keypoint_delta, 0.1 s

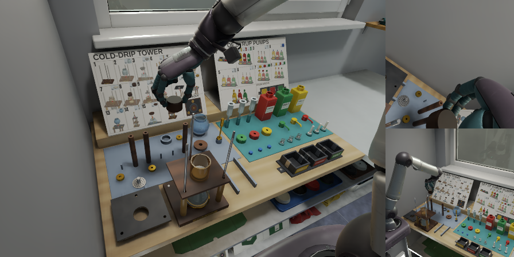R -34 287 474, -7 99 13, -95 -3 -30, 39, tips 15 17 124, 23 72 125, 6 70 125, -10 43 56, -22 42 51. Base. Camera 1383, 4 63 78, 100 -6 0

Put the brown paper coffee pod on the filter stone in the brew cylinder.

R529459462481499497512499499t501509499i500497499m500495499r500500500l501499501 B500500500
